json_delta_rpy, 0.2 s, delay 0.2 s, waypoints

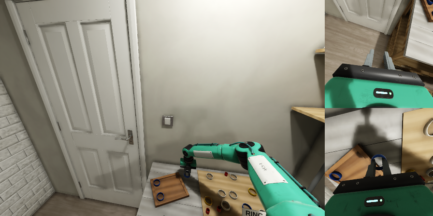R 641 -468 841, -1 -1 -100, -55 -83 1, 20. L 435 189 863, 63 -27 -73, -40 -91 -1, 30. Base. Camera 140 -39 1605, 85 -38 -35, -41 -91 0

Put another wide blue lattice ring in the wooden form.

{"right": {"position": {"x": 41.6, "y": 68.6, "z": -17.5}, "rotation": {"roll": 0.1, "pitch": -0.4, "yaw": 8.5}, "grip": 0.22}, "left": {"position": {"x": 0.3, "y": 0.0, "z": 0.0}}, "base": {"forward": 0.1, "left": -0.2, "turn_left": 0.0}}
